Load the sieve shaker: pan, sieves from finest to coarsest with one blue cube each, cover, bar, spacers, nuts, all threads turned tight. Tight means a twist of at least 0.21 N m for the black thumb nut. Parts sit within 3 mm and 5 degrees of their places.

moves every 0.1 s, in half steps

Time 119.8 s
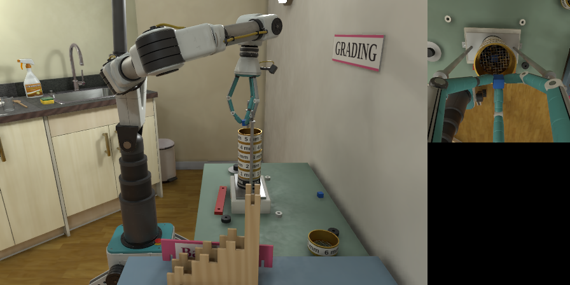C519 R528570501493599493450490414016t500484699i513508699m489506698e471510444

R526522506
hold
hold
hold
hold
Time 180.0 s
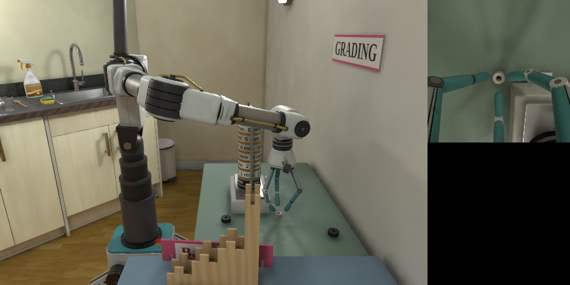C519 R553635473500600500414500552033t500477700i520511699m481512699e473537442

R500532502
R498524500
R498512500
hold
hold
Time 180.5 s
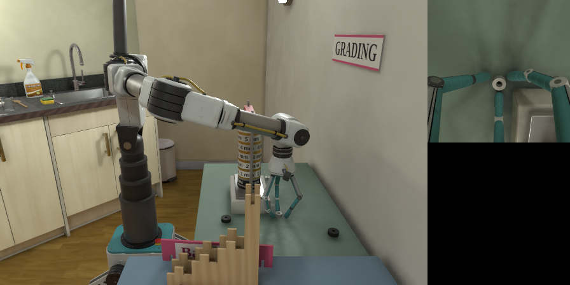C519 R553641473500600500414500552033t500477700i520511699m481512699e474538443

Rt500503500i498499500m502499500
Rt500509500i493496500m507496500
Rt500501500i498499500m501499500
Rt500505498i493496498m507496498
Rt500510497i487493496m512493496
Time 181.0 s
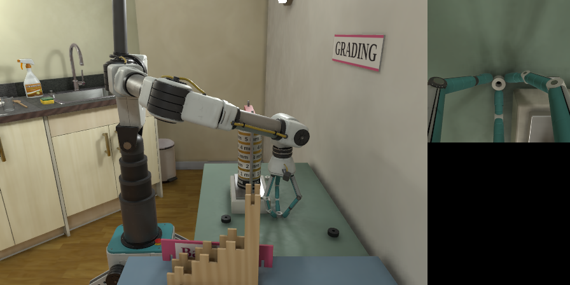C519 R553641473500600500414500552020t500483699i514508699m486508699e474539443

Rt500513496i485492495m515491495
Rt500510497
Ri487492495
hold
hold
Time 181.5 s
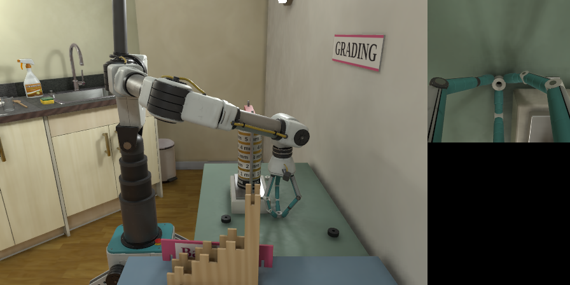C519 R553641473500600500414500552018t500485698i513507699m486508699e474538443

R499486502
R499472502
R500444500
R501416498
R501388496i486493495m514493495
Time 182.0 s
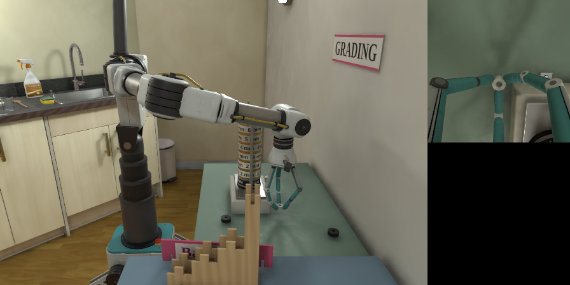C519 R553631473500600500414500552018t500485698i513507699m486508699e473536442

R498372499498502500500
R494362501
R488360503498500500500e486458493
R483358508e484456494
R478360512e482458494
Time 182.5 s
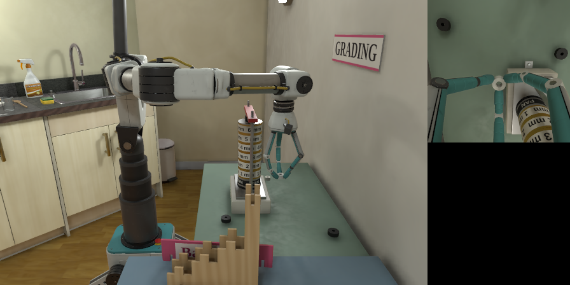C519 R552603473501600499415501552018t500485698i513507699m487508699e469528440

R475360514500498502500e489460497
R473360515
R473360515
R471360517500498500500i485494495m514493495
R470362520
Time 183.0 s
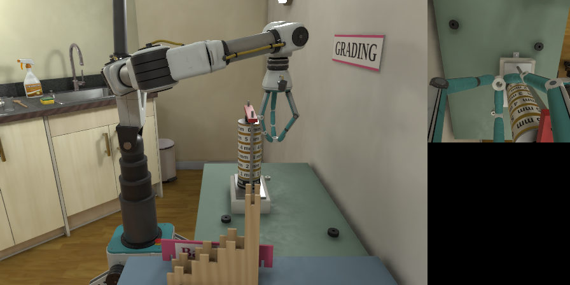C519 R547574476501600500414501551018t500485698i513508699m487508699e467519440

R465366525
R457374533e498458509
R448390540e493462506
R440418548
R436450549500502502500
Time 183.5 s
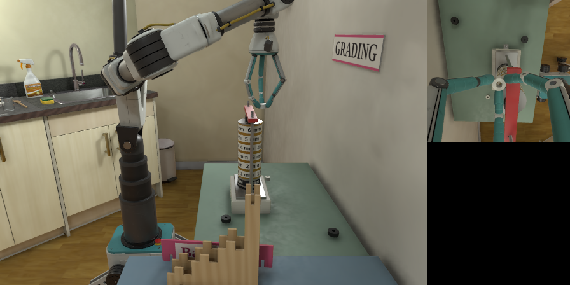C519 R537551483501600500414501551018t500486698i513508699m486508699e466511441

R446482540
R463502527500502502500
R481506515
R492504508
hold
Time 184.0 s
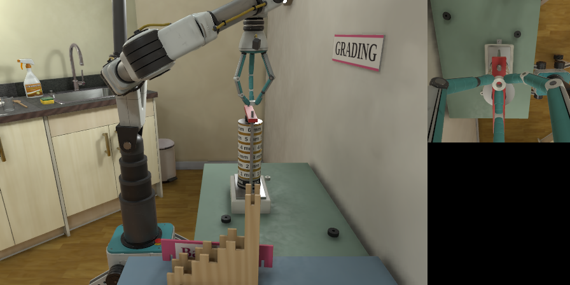C519 R531551487500600500414500552018t500486698i513508699m486508699e464511440

Rt500508498m515494495
hold
hold
R497500495
R497502488500502500500
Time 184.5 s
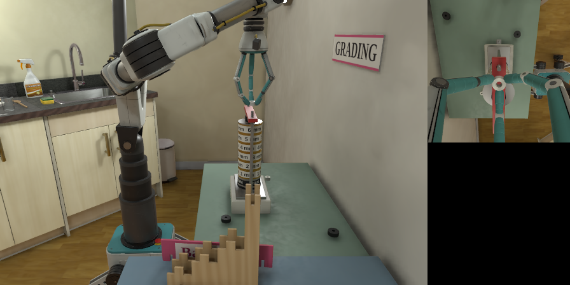C519 R531551487500600500414500552018t500485699i513508699m487509699e464511440

R497504480500502502500
R497504478
R498506484
R498508490
R498512499500500500500
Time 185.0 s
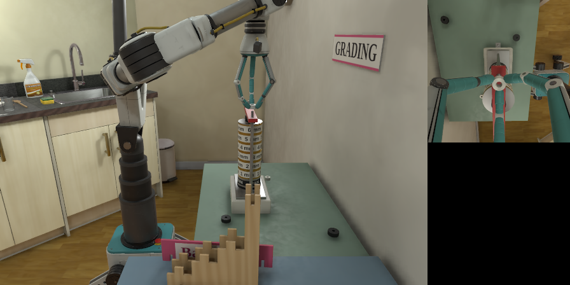C519 R531553483499600500415499552018t500485699i513508699m487509699e462513439

R498516500
R497522503
R497528503
R497524503
R499516502
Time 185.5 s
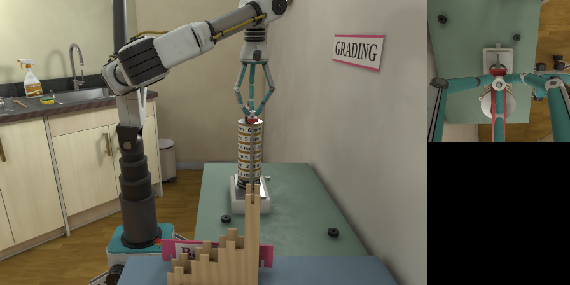C519 R531558483499600500415499552018t500485699i513508699m487509699e461515438

R499508502
R499506502t500506498i489495496m511494496
R497504503t500502500i496498499m504498499
Rt500499500i501500500m499500500
Rt500499500i501501500m499501500
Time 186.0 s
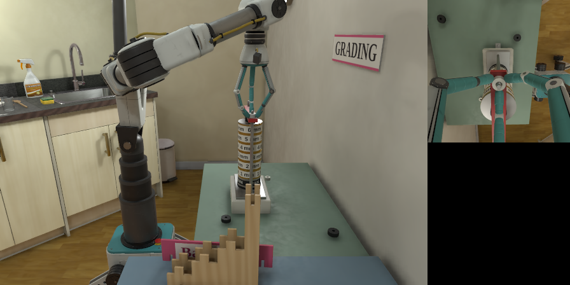C519 R531559483499600500415499552021t500484699i514508699m485509699e461515437

Rt500498500i501501500m499501500
Rt500498500i502501500m498501500
R499498502t500497500i502501500m498502500
hold
Ri501501500
hold
Rm499500500
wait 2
Re494490499
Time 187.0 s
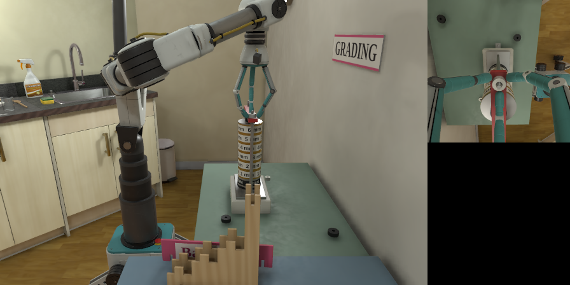C519 R531559483499600500415499552027t500481699i517510699m483511699e461516437

Re487480499
Re485476499
Ri501500500e484472500
Rt500499500e484468502
Re482466502
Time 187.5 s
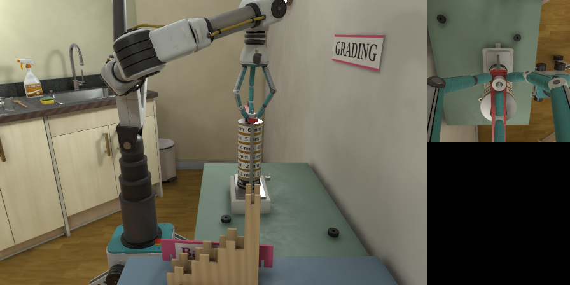C519 R531559483499600500415499552028t500480699i518510699m483511699e459510438

Re482468502
Rt500499500m499500500
hold
hold
Ri501500500
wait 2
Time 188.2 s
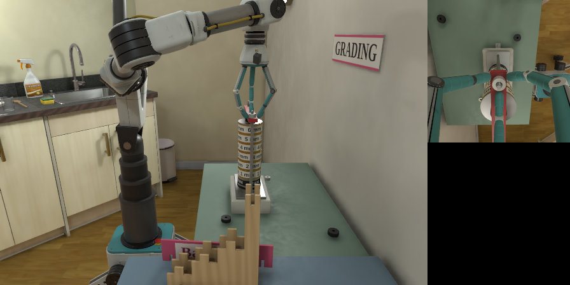C519 R531559483499600500415499552030t500479699i519510699m482511699e457505438

R499486502
R499474502m499500501
R499456506t500499501
R503448512
R516454531e522470521
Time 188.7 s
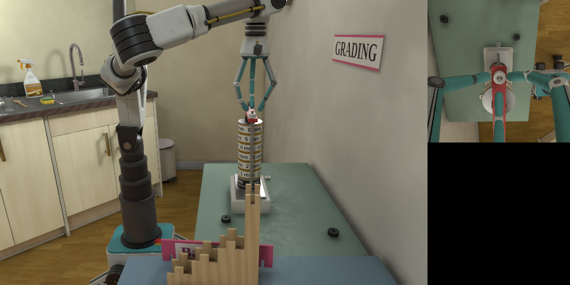C519 R531553484499600500415499552031t500478700i519510699m481511700e458503439

R533470552e539464534
R552498578
R567524591
R573550597
R573566595500500500500
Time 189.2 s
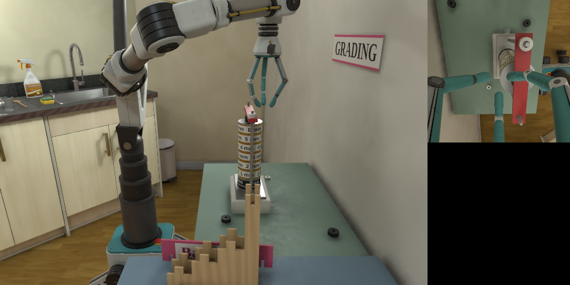C519 R544556500498600500415498552031t500478700i519510699m481511700e470496449

R566578593
R559586591
R550596585e566518550
R538604581
R524612574500500498500
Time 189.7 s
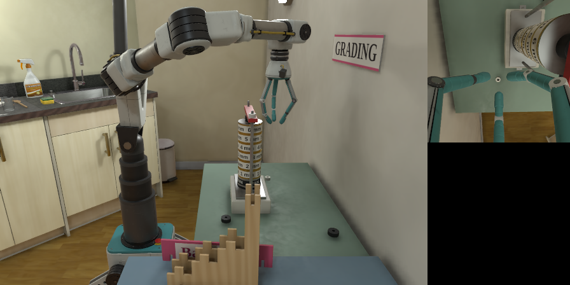C519 R556576518498600500415498552031t500478700i519510699m481511700e486499462

R515618568
R505622563
R500626558501500498500
R495626555
R492628553i501501500e537554526
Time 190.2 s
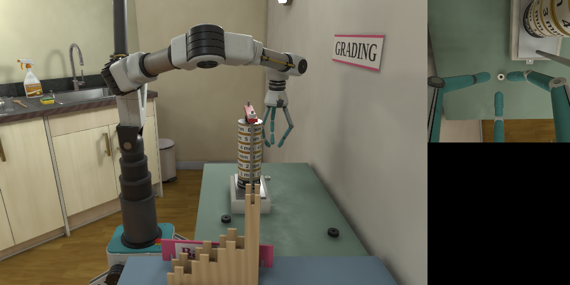C519 R557603530498600500415499552031t500478700i519510699m481511700e496508468

R490628552e534550531
R488626550501498498500
R489618546
R489602540
R491576531
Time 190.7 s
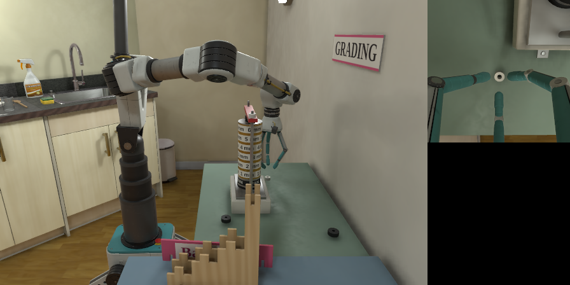C519 R555628540499600500414499552032t500478700i520511699m481511700e504519476

R493552522500500498500
hold
R497510505
hold
hold
hold
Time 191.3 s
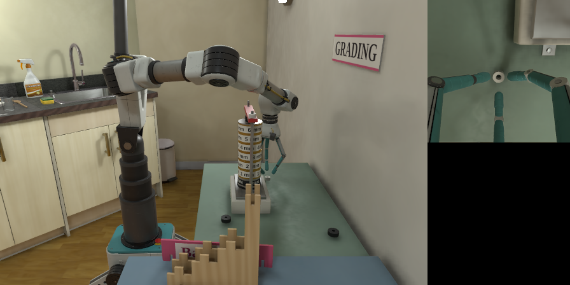C519 R555633542500600500414500552032t500478700i520511699m481511700e506522478

R498504500
R498512500500502498500
R498526500
R499534502
R498534500
